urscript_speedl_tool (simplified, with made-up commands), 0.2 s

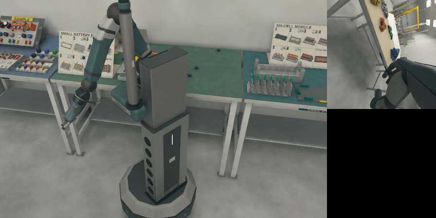R -491 948 1062, -51 85 16, -28 1 -96, 22, tips 17 21 106, 16 73 108, 6 44 74. Base. Camera 1947, -1 63 78, 100 1 0

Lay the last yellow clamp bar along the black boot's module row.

speedl(in_tool([0.000, 0.000, 0.000, 0.00, 0.00, 0.00]), a=5)
rq_move(195)
set_thumb([0.000, 0.000, 0.000])
set_index([0.000, 0.000, 0.000])
set_middle([0.000, 0.000, 0.000])
set_base([0.305, -0.014, -0.48])
